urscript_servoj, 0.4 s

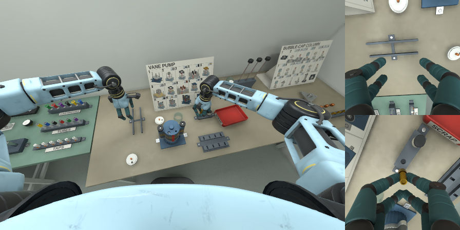R joints 67 35 -86 82 -108 79 3, 516 -167 868, 0 -1 -100, -70 -71 0, 6, tips 18 -10 129, 19 12 130, -19 5 130, -19 -4 130. L joints 92 53 -108 102 -92 74 -123, 472 236 941, 0 0 -100, -99 -12 0, 59, tips 18 38 131, 19 -37 131, -19 -38 131, -19 38 131. Torso joints 761. Base. Head 0 57. Camera 125 0 1447, 54 0 -84, 0 -100 0
servoj([1.1709, 0.6056, -1.4928, 1.4277, -1.8857, 1.3754, 0.0483]) # right
rq_move(242) # right
set_thumb([0.018, -0.010, 0.129]) # right
set_index([0.019, 0.012, 0.130]) # right
set_middle([-0.019, 0.005, 0.130]) # right
set_ring([-0.019, -0.004, 0.130]) # right
servoj([1.6107, 0.9261, -1.8842, 1.7868, -1.6140, 1.2888, -2.1537]) # left
rq_move(119) # left
set_thumb([0.018, 0.038, 0.131]) # left
set_index([0.019, -0.037, 0.131]) # left
set_middle([-0.019, -0.038, 0.131]) # left
set_ring([-0.019, 0.038, 0.131]) # left
set_torso([0.761])
set_base([0.000, 0.000, 0.0000])
set_head([-0.0013, 0.9953])

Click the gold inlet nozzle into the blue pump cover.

servoj([1.2959, 0.6287, -1.4561, 1.7501, -1.8049, 1.5624, -0.0231]) # right
rq_move(255) # right
set_thumb([0.018, 0.020, 0.109]) # right
set_index([0.019, -0.032, 0.092]) # right
set_middle([-0.019, -0.036, 0.091]) # right
set_ring([-0.019, 0.038, 0.089]) # right
rq_move(118) # left
set_index([0.019, -0.038, 0.131]) # left
set_base([0.000, 0.000, -0.0001])
set_head([-0.0026, 0.9959])
